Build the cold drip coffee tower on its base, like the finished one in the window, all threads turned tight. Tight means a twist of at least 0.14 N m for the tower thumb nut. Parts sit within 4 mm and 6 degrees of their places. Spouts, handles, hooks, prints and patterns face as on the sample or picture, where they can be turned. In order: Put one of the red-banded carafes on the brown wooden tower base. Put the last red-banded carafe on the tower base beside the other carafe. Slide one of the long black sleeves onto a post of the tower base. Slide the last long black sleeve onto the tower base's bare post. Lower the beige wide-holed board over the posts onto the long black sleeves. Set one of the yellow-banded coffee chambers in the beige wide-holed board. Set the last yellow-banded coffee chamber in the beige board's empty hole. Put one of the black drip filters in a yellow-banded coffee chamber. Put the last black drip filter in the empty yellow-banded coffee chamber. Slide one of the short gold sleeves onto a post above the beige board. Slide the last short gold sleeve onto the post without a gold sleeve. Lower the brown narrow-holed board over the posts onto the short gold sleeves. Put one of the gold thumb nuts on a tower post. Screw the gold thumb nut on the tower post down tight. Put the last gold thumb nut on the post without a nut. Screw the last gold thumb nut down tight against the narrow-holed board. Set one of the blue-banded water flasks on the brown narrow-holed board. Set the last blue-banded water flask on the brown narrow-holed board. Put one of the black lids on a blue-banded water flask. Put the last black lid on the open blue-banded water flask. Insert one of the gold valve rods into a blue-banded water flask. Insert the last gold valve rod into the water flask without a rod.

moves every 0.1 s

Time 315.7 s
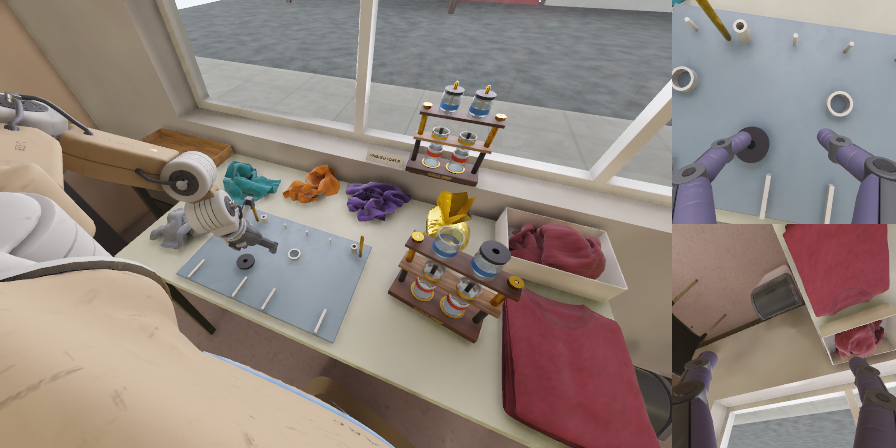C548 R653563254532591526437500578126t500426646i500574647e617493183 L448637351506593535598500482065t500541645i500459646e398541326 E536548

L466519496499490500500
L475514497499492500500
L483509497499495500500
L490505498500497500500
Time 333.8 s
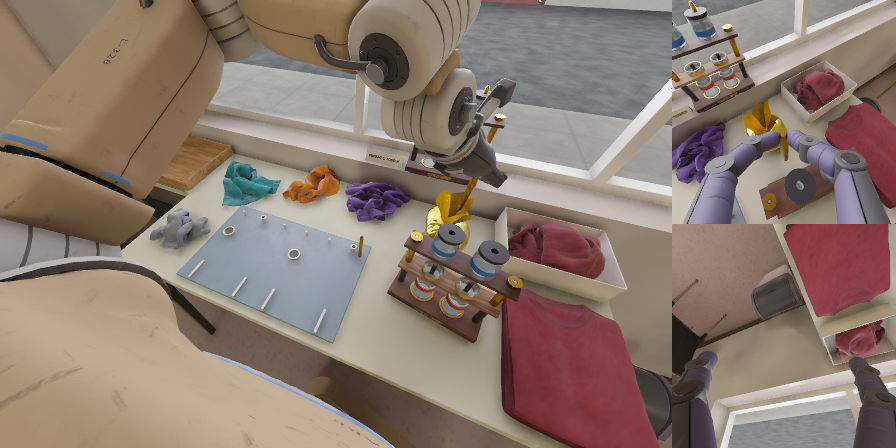C548 R653563254532591526437500578126t500426646i500574647e616493183 L563563333564564542555500416005t500510645i500489646e472507332 E536548

L526496456500510500500
L520499461500508499500
L515501468500506499500
L510502477500505500500
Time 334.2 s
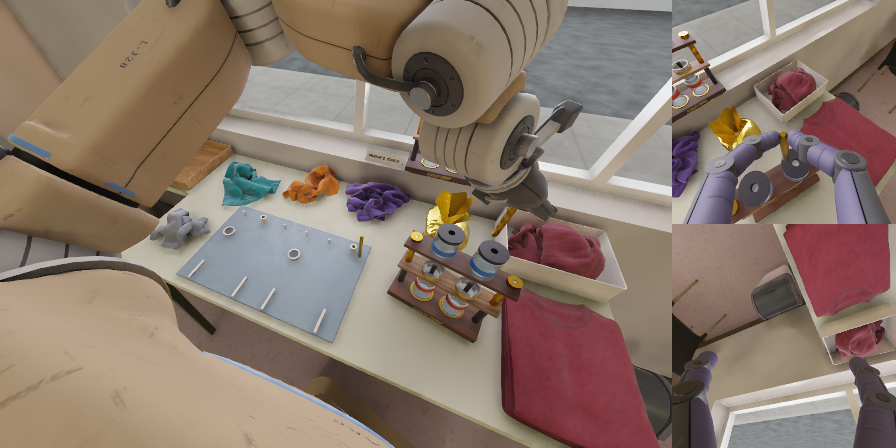C548 R653563254532591526437500578126t500426646i500574647e616493183 L571563318568564535546501411005t500510645i500489646e482506326 E536548

L505501485
L501499492499502499500
hold
hold
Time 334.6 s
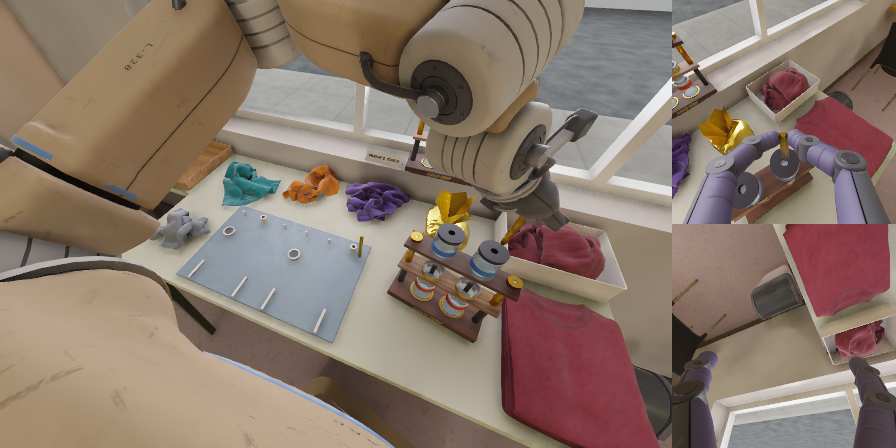C548 R653563254532591526437500578126t500426646i500574647e616493183 L572564315569564533544500410005t500510645i500489646e484506325 E536548

hold
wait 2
L498499500
L497499501
hold
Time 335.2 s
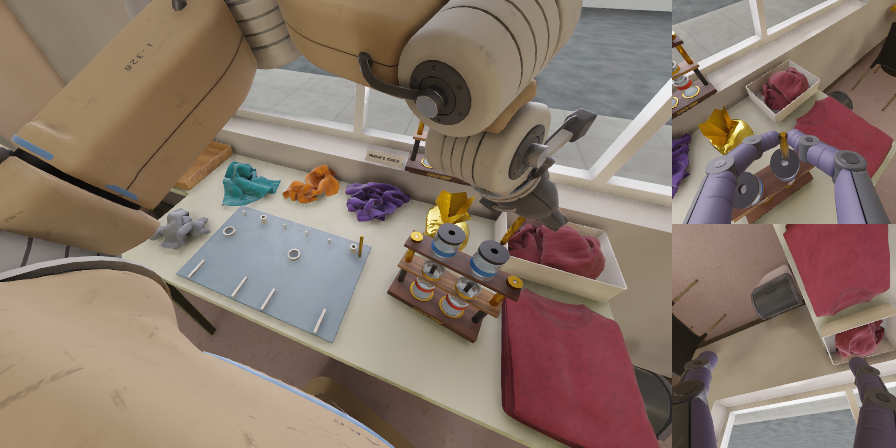C548 R653563254532591526437500578126t500426646i500574647e616493183 L572564316569564533543500410005t500510645i500489646e484506325 E536548

hold
hold
L498502499501500500500
L498506499
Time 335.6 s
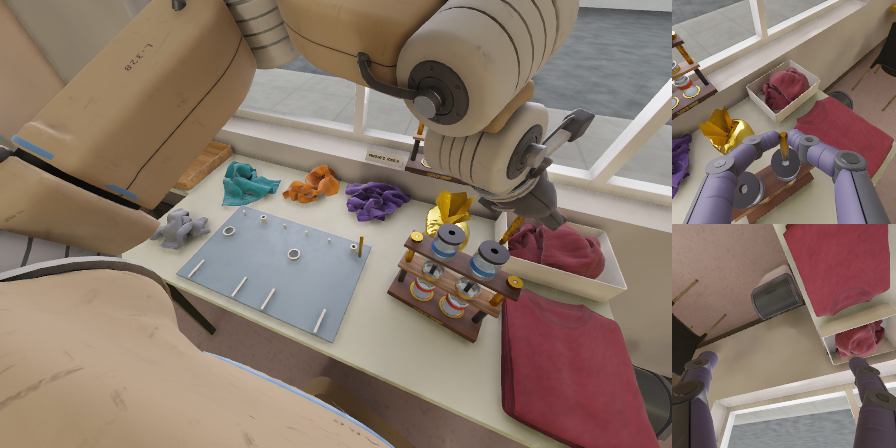C548 R653563254532591526437500578126t500426646i500574647e616493183 L572564316569564533544500410005t500510645i500489646e484506325 E536548

L498509498
L498510499
L498512499
L498514500
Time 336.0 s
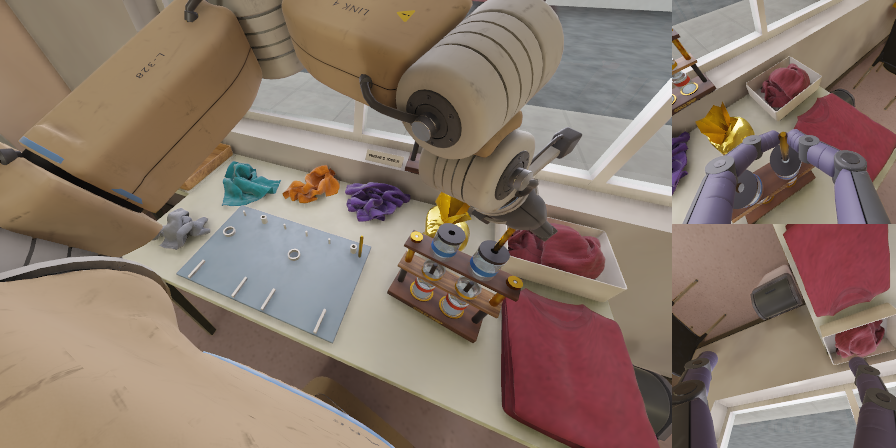C548 R653563254532591526437500578126t500426646i500574647e616493183 L572569315569564534543500410005t500510645i500489646e485509326 E536548

L498520499
L498527500
L498530500
L498530500
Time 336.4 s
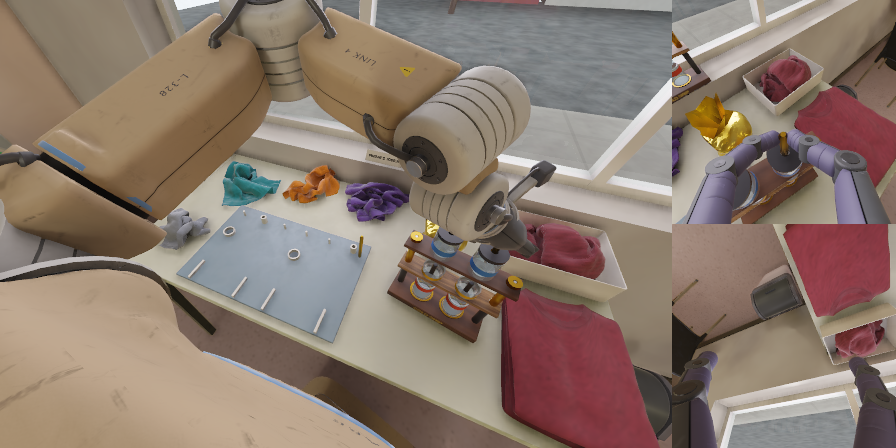C548 R653563254532591526437500578126t500426646i500574647e616493183 L572580316569564534543500410005t500510645i500489646e487516327 E536548

L498524499
L498516499
L498508499
L498503499
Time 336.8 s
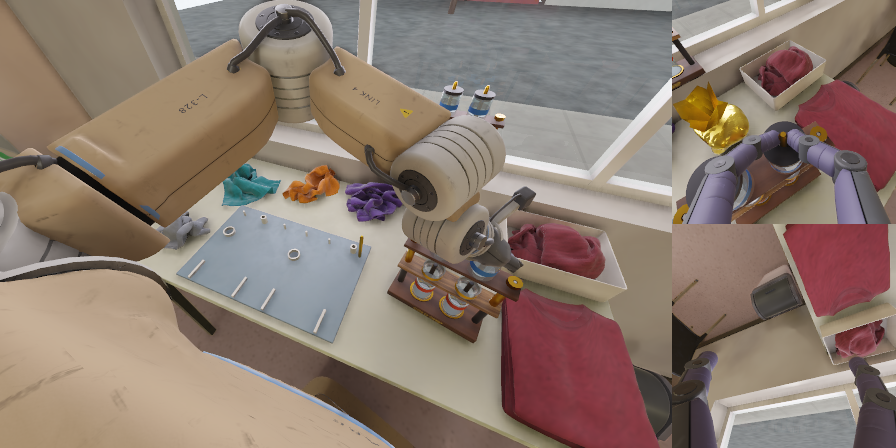C548 R653563254532591526437500578126t500426646i500574647e616493183 L572588315569564534544500410005t500510645i500489646e489522328 E536548

hold
hold
hold
Lt500492497i500511496
Lt500499500i500501500
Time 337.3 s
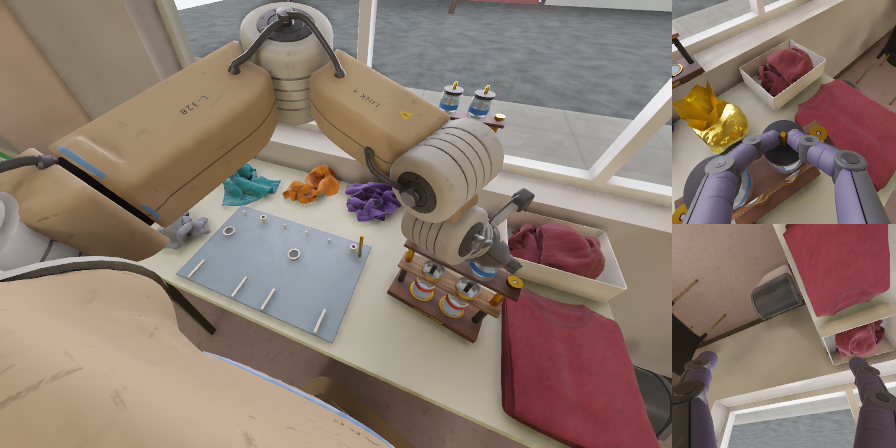C548 R653563254532591526437500578126t500426646i500574647e616493183 L572589315569564534543500410005t500510645i500489646e489522328 E536548

Lt500502500i500498500
Lt500504500i500496500
Lt500507499i500494499
L499499500t500507500i500494500
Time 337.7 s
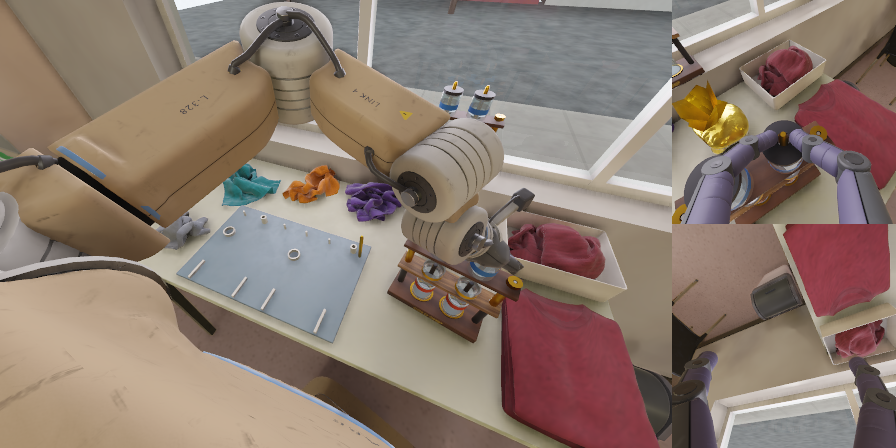C548 R653563254532591526437500578126t500426646i500574647e616493183 L572588315569564534543500410013t500515646i500485646e489522328 E536548

Lt500504500i500496500
hold
L498495499
L498488500
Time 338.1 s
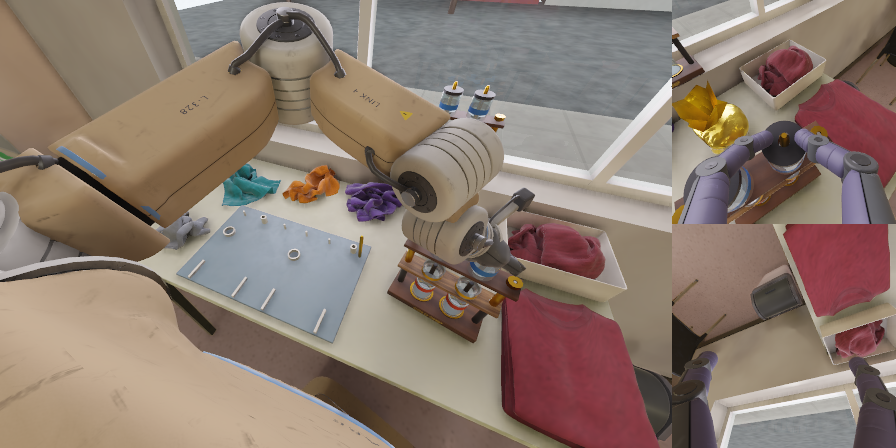C548 R653563254532591526437500578126t500426646i500574647e616493183 L572588315569564534543500410021t500519646i500482646e489522328 E536548

L495479503500499499500t500503500i500498500
L490471507500497499500
L480474516500495500500i500498500
L470485525500493501500e477484509
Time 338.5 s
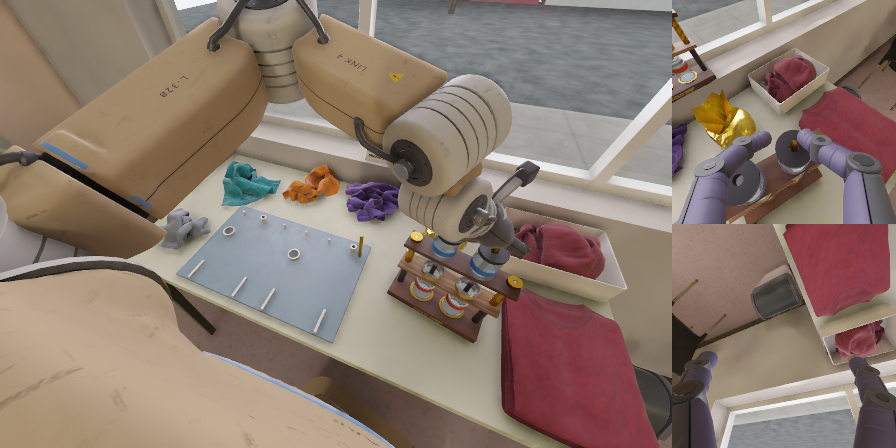C548 R653563254532591526437500578126t500426646i500574647e616493183 L568579319568563536547500412025t500522646i500480646e484515329 E536548

L461499533500491501500e472493514
L458509534500490500500
L456517534500490500500
L457525532500491500500
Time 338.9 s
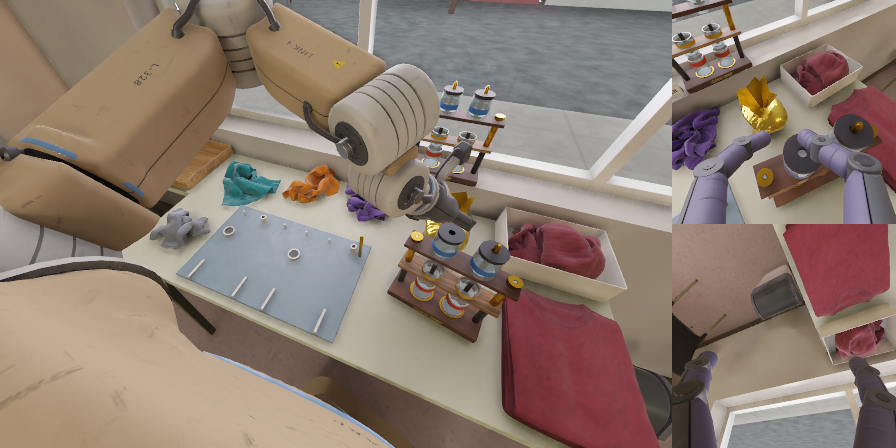C548 R653563254532591526437500578126t500426646i500574647e616493183 L552582333563564545558500418026t500522646i500479646e472515336 E536548

L461531528500491501500
L464537524500491501500
L466541521500492500500
L466543520500493500500
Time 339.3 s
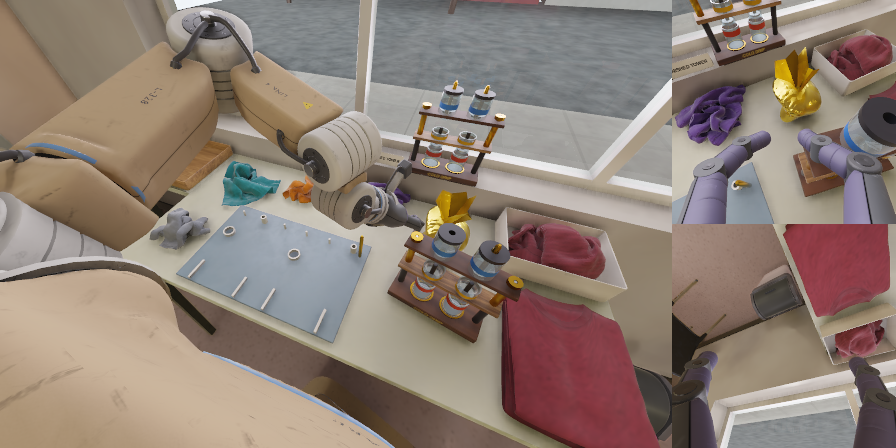C548 R653563254532591526437500578126t500426646i500574647e616493183 L537597344557564552567500426026t500522646i500479646e462527342 E536548

L468543518500494500500
L470542517500494500500e463533505
L473537514500494500500e468525502
L477531511500495500500e474519500
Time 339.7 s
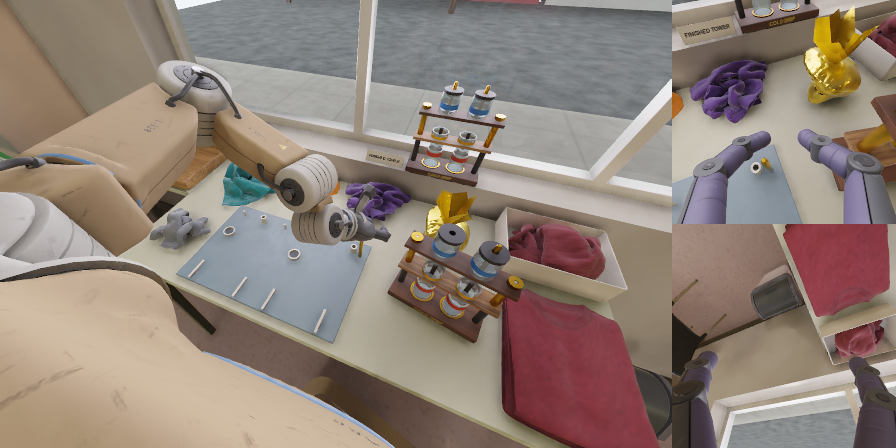C548 R653563254532591526437500578126t500426646i500574647e617493183 L524616352551565556574500433026t500522646i500479646e448540344 E536548

L483523508500497499500e482511498
L488515506500498499500e489506499
L493507503
hold
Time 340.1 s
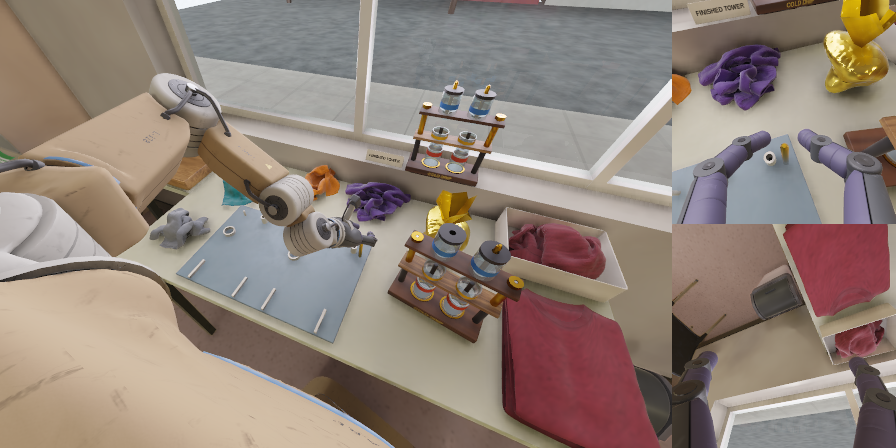C548 R653563254532591526437500578126t500426646i500574647e617493183 L519623355549565559577500436026t500522646i500479646e443544344 E536548

hold
L500499499
hold
hold
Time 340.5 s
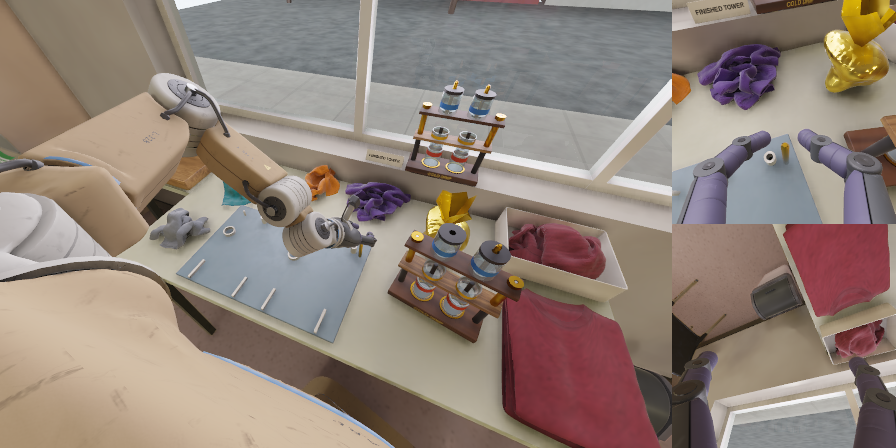C548 R653563254532591526437500578126t500426646i500574647e617493183 L519623355549564558576500435026t500522646i500479646e442543344 E536548

L500503499
L500507499
L499512499501500500500
L499513500t500496500i500505500
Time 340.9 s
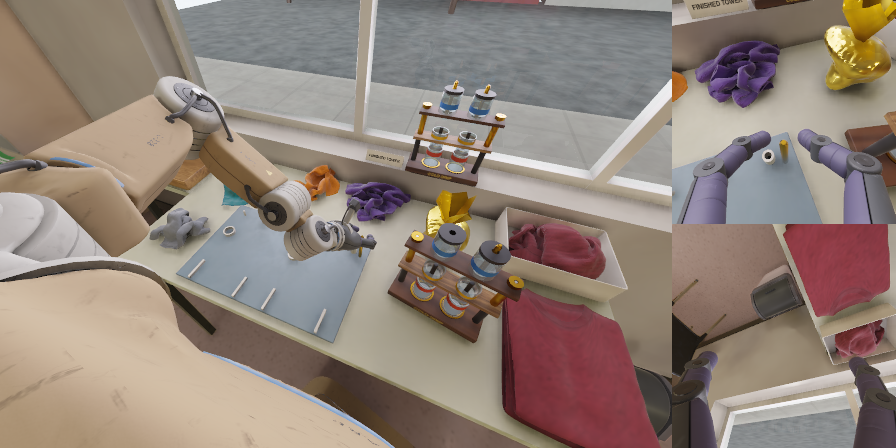C548 R653563254532591526437500578126t500426646i500574647e617493183 L519626355549564559576500436026t500522646i500479646e444545344 E536548

L499511499
L499508499t500496500
L499504499t500496500i500505500
Lt500496500i500505500
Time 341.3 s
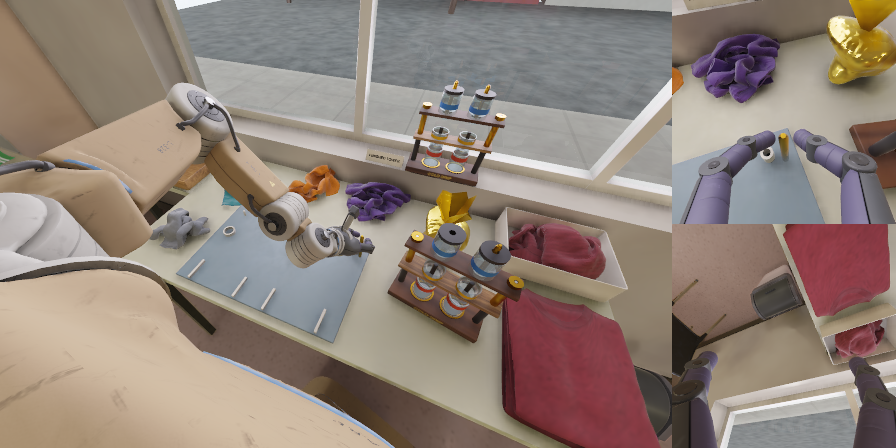C548 R653563254532591526437500578126t500426646i500574647e617493183 L519630355549564559576500436016t500517646i500484646e446547344 E536548

Lt500496500
L499499500t500496500i500505500
Lt500496500i500505500
Lt500498500i500501500
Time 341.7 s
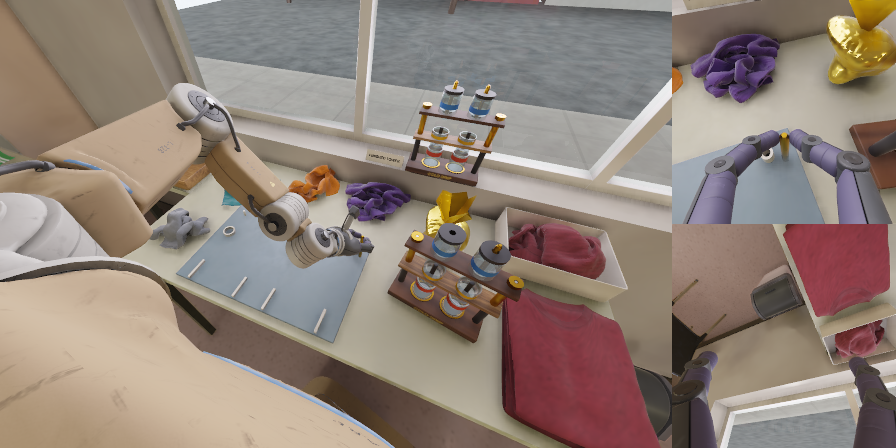C548 R653563254532591526437500578126t500426646i500574647e617493183 L519630355549564559576500436008t500513646i500489647e446547344 E536548

Lt500495498i500508496
Lt500489495i500517491
Lt500485492i500524487
L500494499i500522489
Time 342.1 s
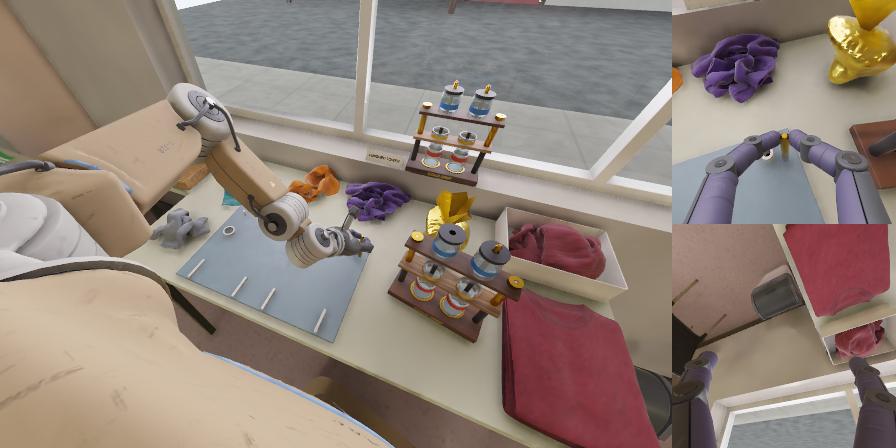C548 R653563254532591526437500578126t500426646i500574647e617493183 L519630355549564559576500436005t500511645i500490646e446547344 E536548

L500488498t500485493i500522489
L501479497
L503471496
L508462493499501500500e504489501
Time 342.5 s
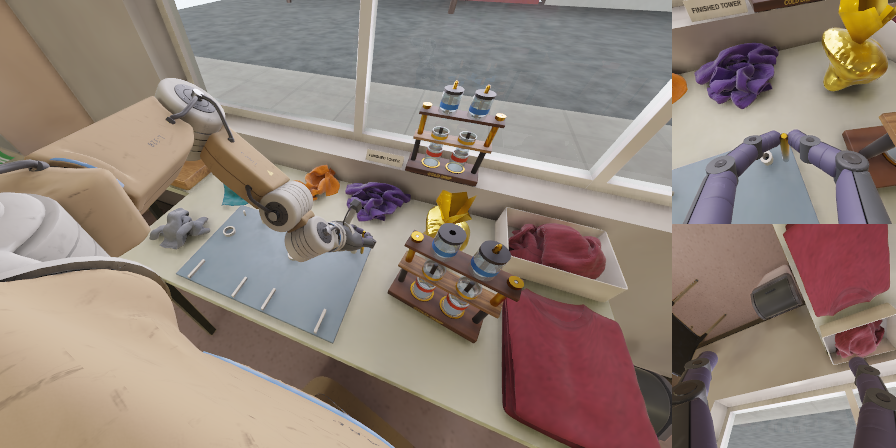C548 R653562254532591526437500578126t500426646i500574647e617493183 L520623354550564559576500435005t500511645i500490646e443545344 E536548

L511456490499502500500e518483501
L516450487500503500500e534472500
L519448485501503501500e547459496
L521447485501502501500e548441488
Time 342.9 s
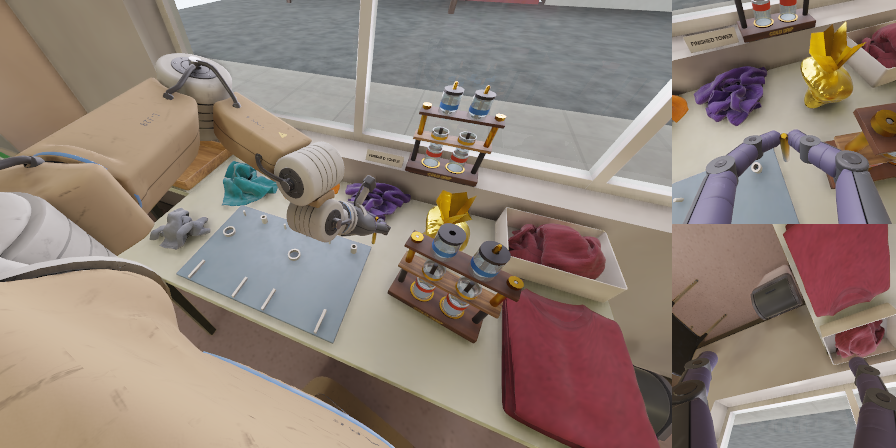C548 R653563254532591526437500578126t500426646i500574647e617493183 L526604349553564556573499432005t500511645i500490646e454534344 E536548

L521446484501502501500e540431481
L521447483500502501500e528432475
L521448483500503501500e516439472
L523449481500504500500e509450473
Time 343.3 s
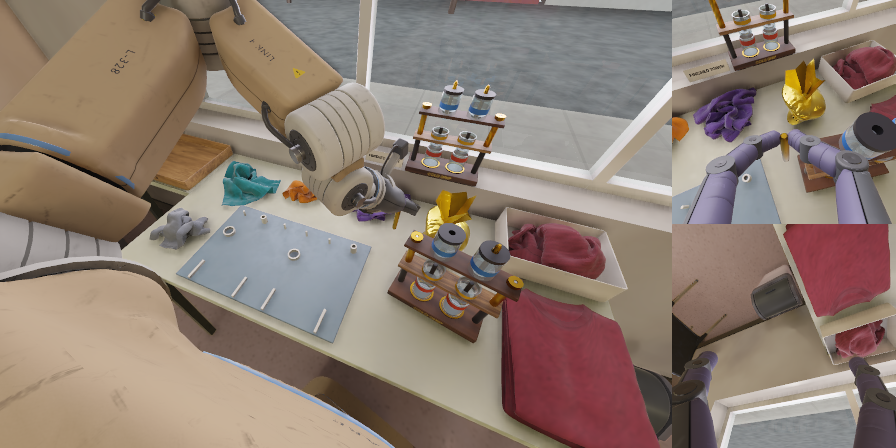C548 R653563254532591526437500578126t500426646i500574647e616493183 L535583342554564554570500429005t500511645i500490646e466507335 E536548

L525453479500504500500
L528460477500505500500
L530470476500505500500
L529480477500505500500
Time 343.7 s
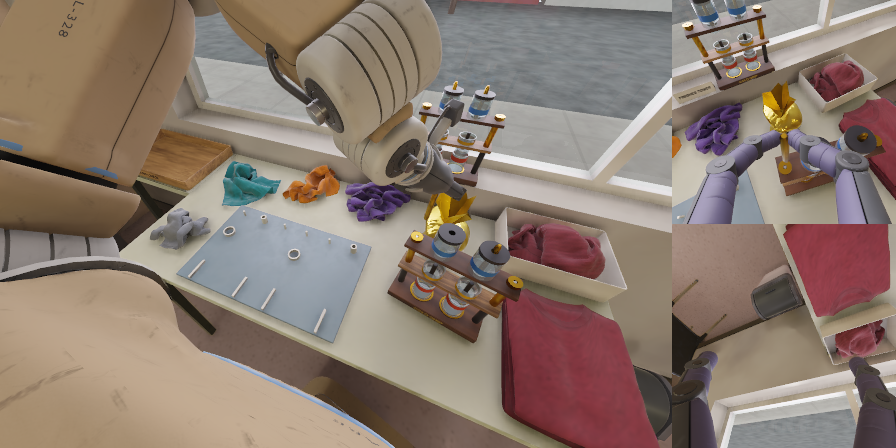C548 R653563254532591526437500578126t500426646i500574647e617493183 L548567333558564551566501425005t500511645i500490646e471495325 E536548

L525489480500504499500
L518495485500504499500
L511498490
L504499495
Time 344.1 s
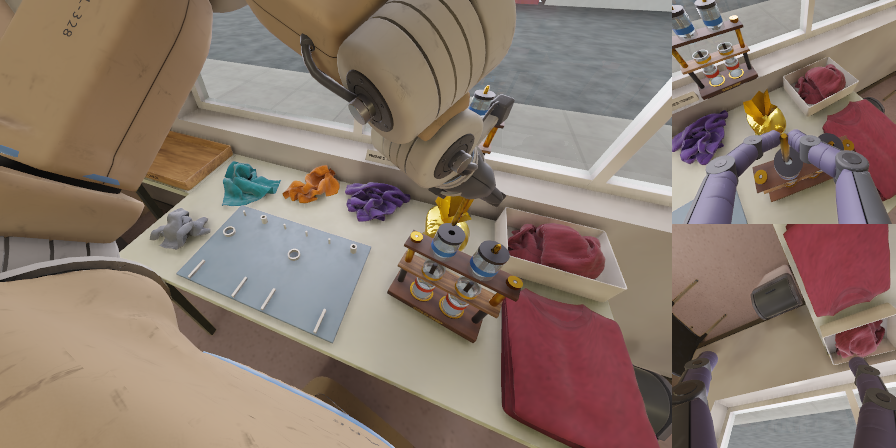C548 R653563254532591526437500578126t500426646i500574647e616493183 L556564327560564548562501421005t500511645i500490646e477494322 E536548

hold
hold
hold
L498502500
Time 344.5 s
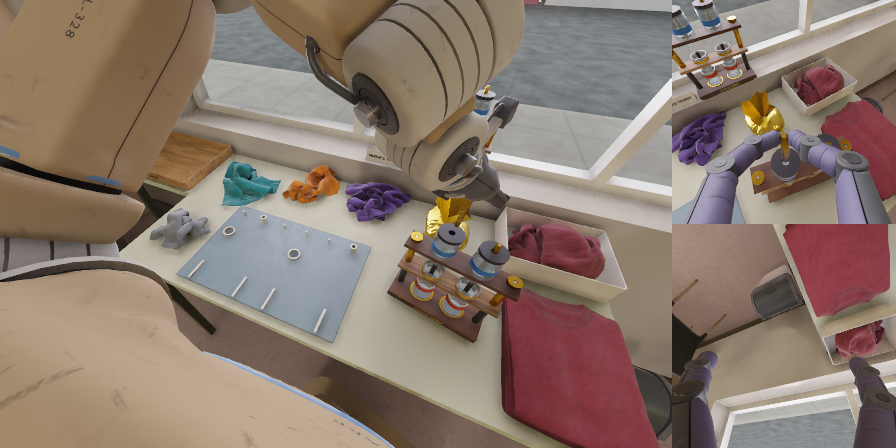C548 R653563254532591526437500578126t500426646i500574647e616493183 L557564326560564548562500421005t500511645i500490646e477494321 E536548

L498505500501500499500
L498508501
L498509500
L498511500
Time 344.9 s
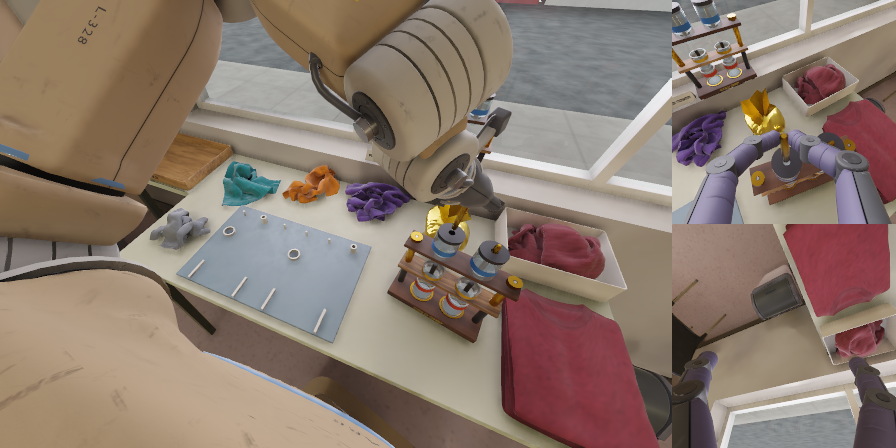C548 R653563254532591526437500578126t500426646i500574647e616493183 L557567327561563548562501421005t500511645i500490646e479496322 E536548

L498514500
L498520500
L498527499e512516503
L498531499e513519503
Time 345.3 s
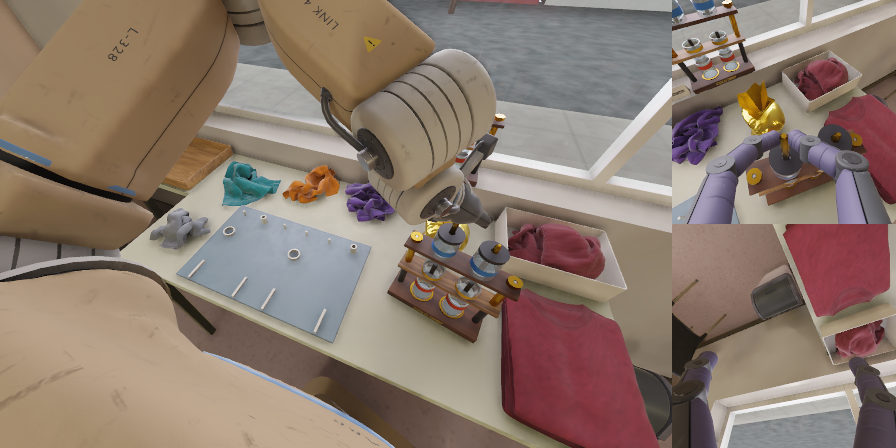C548 R653563254532591526437500578126t500426646i500574647e616493183 L556576327561563548562501421005t500511645i500490646e482501323 E536548

L499531499e513521504
L498524499
L498515500
L498509500
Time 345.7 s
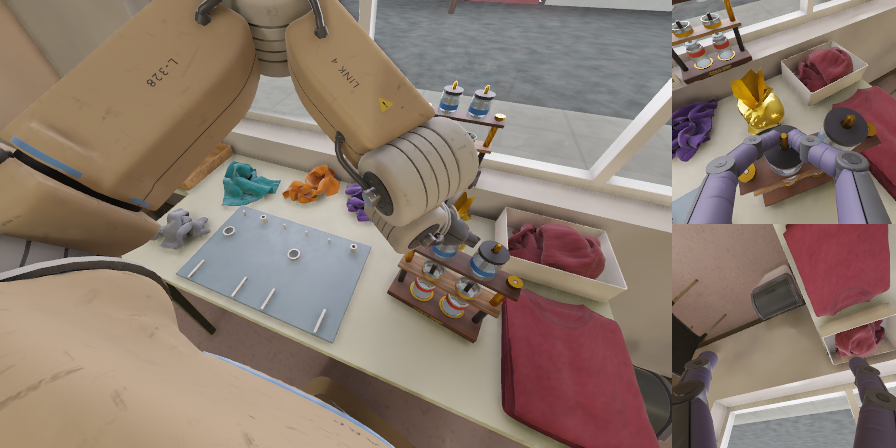C548 R653563254532591526437500578126t500426646i500574647e616493183 L556587327561563548562501421005t500511645i500490646e487508324 E536548

hold
L498500499
hold
hold
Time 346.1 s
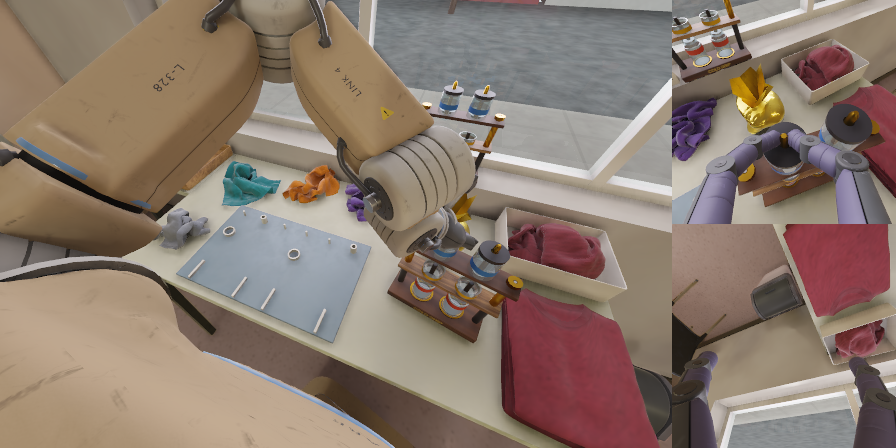C548 R653563254532591526437500578126t500426646i500574647e616493183 L556588327561563548562501421005t500511645i500490646e487509324 E536548

hold
Lt500493497i500512495
Lt500499500i500501500
Lt500502500i500498500
Lt500504500i500496500
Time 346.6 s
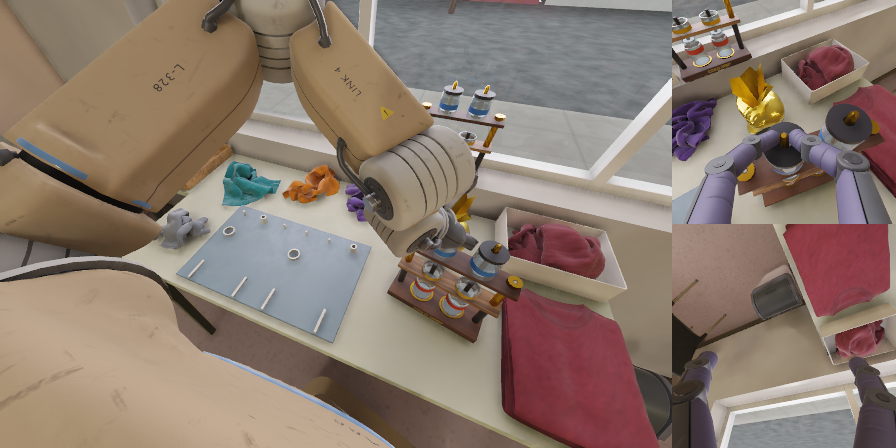C548 R653563254532591526437500578126t500426646i500574647e616493183 L556588327561563548562501421009t500513646i500488646e487509324 E536548

Lt500506500i500494500
Lt500506500i500494500
Lt500503500
hold
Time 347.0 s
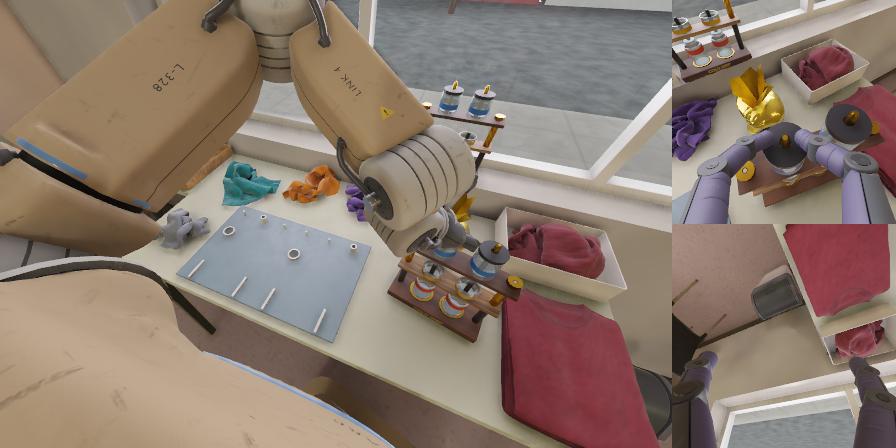C548 R653563254532591526437500578126t500426646i500574647e616493183 L556588327561563548562501421020t500519646i500482646e487509324 E536548

L499496499
L498490500
L495480502t500513500i500487500
L491471505t500521500i500479500
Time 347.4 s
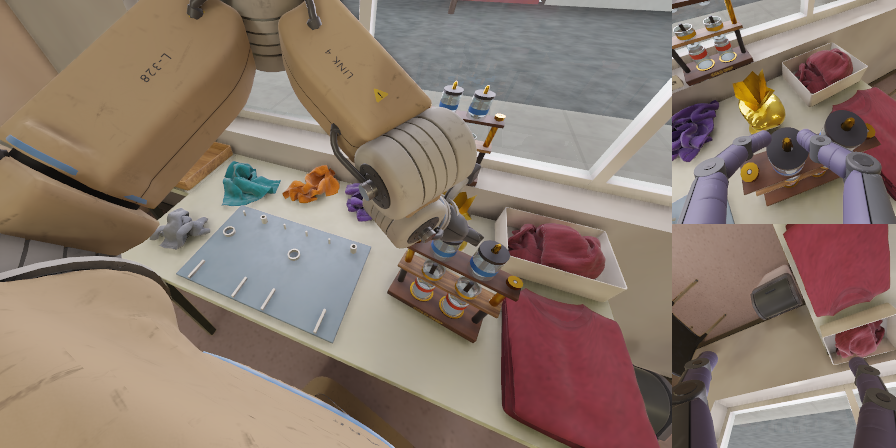C548 R653563254532591526437500578126t500426646i500574647e616493183 L555583327561563548562501421032t500525646i500477647e485506324 E536548

L482471511
L471478520t500510500
L462488526
L459496529e446505524
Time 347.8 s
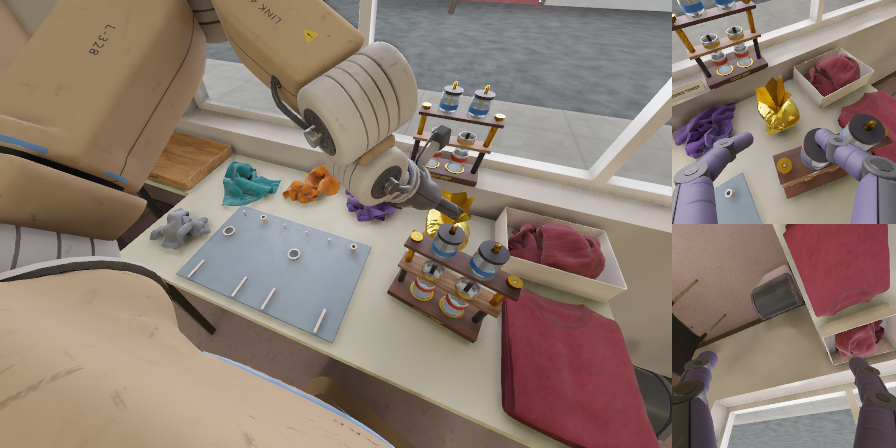C548 R653563254532591526437500578126t500426646i500574647e616493183 L544576336561563548562500421061t500539646i500461646e470502331 E536548

L462501527e448510521
L468503522e455513516
L476502516
L483501510
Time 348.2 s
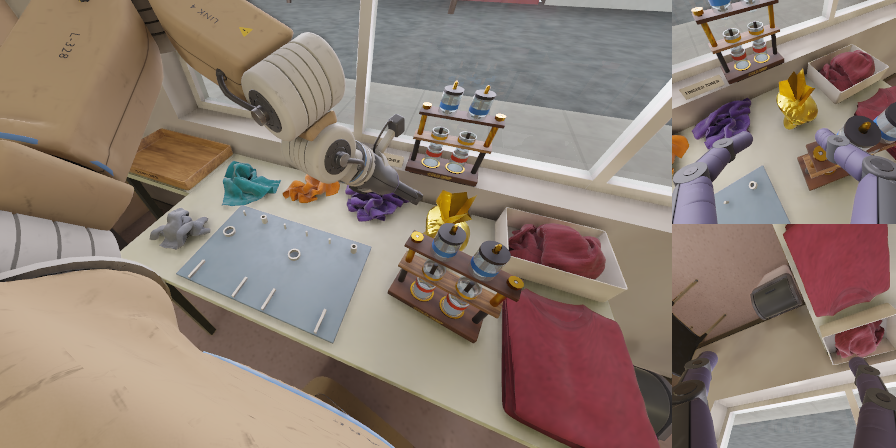C548 R653563254532591526437500578126t500426646i500574647e617493183 L532577345561563548562500421062t500539646i500461646e451506337 E536548

L490500506
L495499502
hold
hold
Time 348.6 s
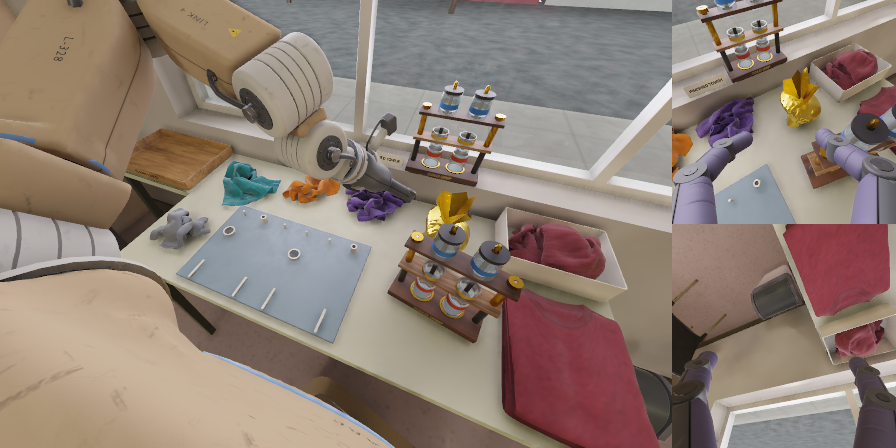C548 R653563254532591526437500578126t500426646i500574647e617493183 L530577346561563548562500421062t500539646i500461646e447507338 E536548

hold
hold
hold
hold
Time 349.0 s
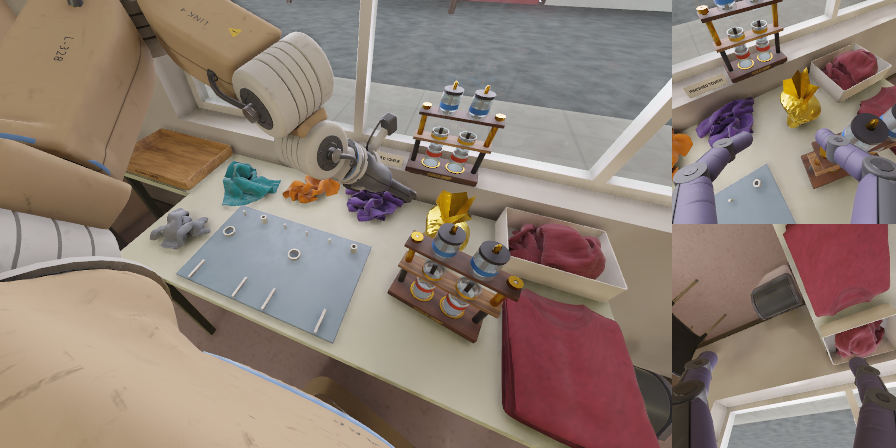C548 R653563254532591526437500578126t500426646i500574647e617493183 L530577346561563548562501421062t500539646i500461646e447507338 E536548

hold
hold
hold
hold
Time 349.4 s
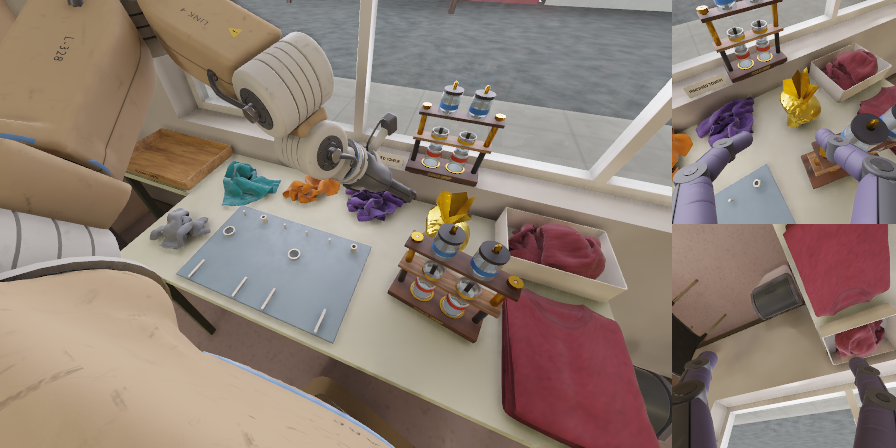C548 R653563254532591526437500578126t500426646i500574647e617493183 L530577346561563548562501421062t500539646i500461646e447507338 E536548

done
